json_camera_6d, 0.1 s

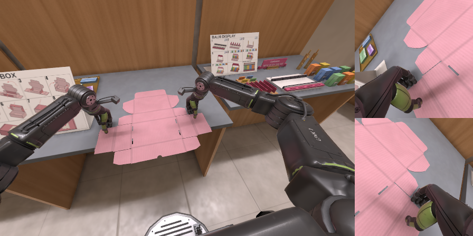R 84 -22 703, 10 87 49, -35 -43 83, 40, tips 15 19 124, 21 73 125, 4 74 126, -12 75 122, -28 77 109. L -346 49 631, -1 90 44, 21 44 -87, 39, tips 15 -19 124, 21 -73 126, 4 -74 125, -12 -75 122, -28 -77 109. Base. Camera 1356, 0 -70 -71
{"right": {"position": [0.084, -0.022, 0.703], "rotation": [-0.931, 0.255, -0.261, -0.350, -0.425, 0.835], "gripper": 0.040, "thumb": [0.015, 0.019, 0.124], "index": [0.021, 0.073, 0.125], "middle": [0.004, 0.074, 0.126], "ring": [-0.012, 0.075, 0.122], "little": [-0.028, 0.077, 0.109]}, "left": {"position": [-0.346, 0.049, 0.631], "rotation": [0.977, -0.084, 0.197, 0.213, 0.436, -0.874], "gripper": 0.039, "thumb": [0.015, -0.019, 0.124], "index": [0.021, -0.073, 0.126], "middle": [0.004, -0.074, 0.125], "ring": [-0.012, -0.075, 0.122], "little": [-0.028, -0.077, 0.109]}, "base": [0.000, 0.000, 0.000]}

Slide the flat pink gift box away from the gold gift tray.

{"right": {"position": [0.083, -0.023, 0.707], "rotation": [-0.931, 0.254, -0.261, -0.349, -0.421, 0.837], "gripper": 0.040, "thumb": [0.015, 0.019, 0.124], "index": [0.021, 0.074, 0.126], "middle": [0.004, 0.075, 0.125], "ring": [-0.012, 0.075, 0.122], "little": [-0.028, 0.077, 0.110]}, "left": {"position": [-0.346, 0.049, 0.635], "rotation": [0.977, -0.083, 0.196, 0.212, 0.429, -0.878], "gripper": 0.040, "thumb": [0.015, -0.019, 0.124], "index": [0.021, -0.074, 0.125], "middle": [0.004, -0.074, 0.126], "ring": [-0.012, -0.075, 0.122], "little": [-0.028, -0.078, 0.109]}, "base": [0.002, 0.000, 0.000]}
